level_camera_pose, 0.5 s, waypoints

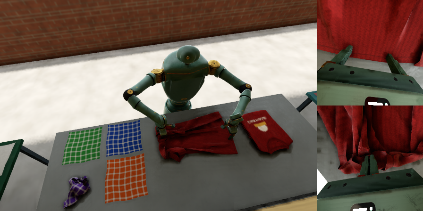R -7 1111 586, 8 100 2, 18 0 -98, 3. L 510 1141 608, 0 100 0, -9 0 100, 100. Base. Camera 1955, -3 78 62, 100 4 0
R498778396508600502518500402003 L627785402500600500491500600100 B500500500

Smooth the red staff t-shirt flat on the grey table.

R509775394478597496518500402064 L628786402500600500491500600100
